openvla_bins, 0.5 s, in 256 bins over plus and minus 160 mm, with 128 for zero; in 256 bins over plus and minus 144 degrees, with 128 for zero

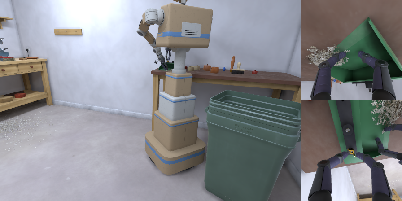R 203 -483 1917, -2 95 31, -55 25 -80, 20, tips 0 -19 146, 0 18 146. L 170 -356 1828, 45 76 47, -40 -30 87, 30, tips 0 24 146, 0 -23 147. Base. Camera 1116, 2 -95 -32

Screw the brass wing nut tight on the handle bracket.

128 128 128 129 78 111 40 128 128 128 128 128 128 128 128 128 128 128 128 54 128 128 128 128 128 128 128 128 128
